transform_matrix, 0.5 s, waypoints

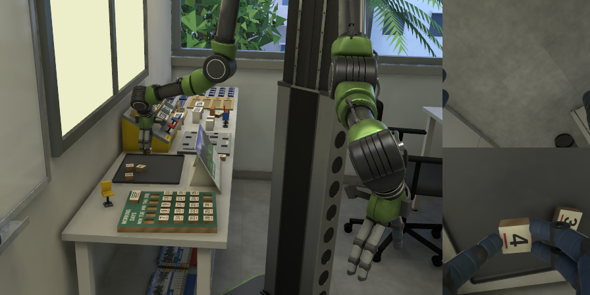R 205 -570 82, 0 -1 -100, 76 64 -1, 25, tips 0 -22 145, 12 21 147, -12 21 146. L 441 594 234, 0 0 -100, -100 0 0, 126, tips 0 75 145, 12 -74 147, -12 -74 147. Base. Camera 1198 956 720, -64 -69 -33, -74 67 3
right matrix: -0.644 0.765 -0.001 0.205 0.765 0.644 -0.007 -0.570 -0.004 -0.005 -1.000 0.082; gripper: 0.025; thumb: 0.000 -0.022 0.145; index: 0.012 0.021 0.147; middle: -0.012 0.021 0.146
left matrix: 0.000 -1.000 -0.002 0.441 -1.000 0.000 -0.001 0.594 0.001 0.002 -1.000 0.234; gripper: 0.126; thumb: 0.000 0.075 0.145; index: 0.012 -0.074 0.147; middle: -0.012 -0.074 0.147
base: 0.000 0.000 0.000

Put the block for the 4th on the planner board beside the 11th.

right matrix: -0.096 0.995 0.002 0.277 0.995 0.096 0.000 -0.443 0.000 0.002 -1.000 0.087; gripper: 0.011; thumb: 0.000 -0.012 0.142; index: 0.012 0.013 0.144; middle: -0.012 0.013 0.144
left matrix: 0.000 -1.000 -0.003 0.442 -1.000 0.000 -0.001 0.594 0.001 0.003 -1.000 0.234
